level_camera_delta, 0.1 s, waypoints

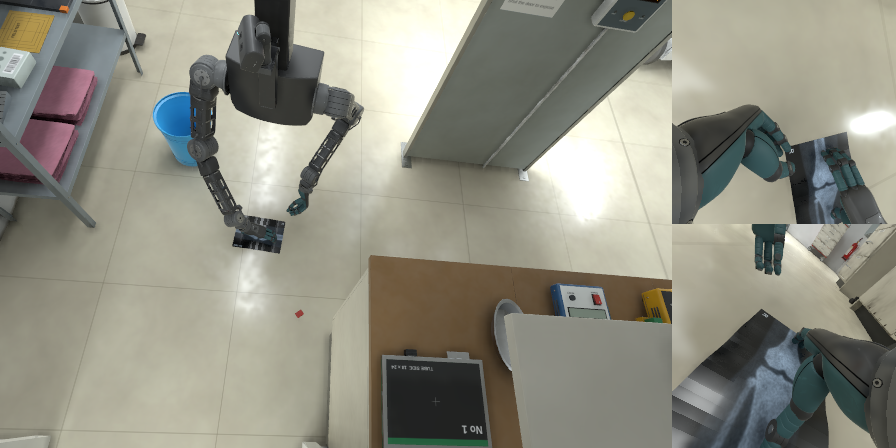R -110 1914 790, 1 100 0, 99 -1 -12, 96, tips 15 -36 106, 21 129 107, 4 131 108, -12 131 104. L 41 1820 894, -74 47 -47, -57 -81 9, 16, tips 15 -31 124, 21 -62 126, 4 -63 125, -13 -62 122. Base. Camera 1910, 13 90 42, 99 -15 0

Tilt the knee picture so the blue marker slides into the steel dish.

R500501500500500499500t499507506i500491508m500490508r500490508 L500500500500501500500i500500500r500500500 B500500500
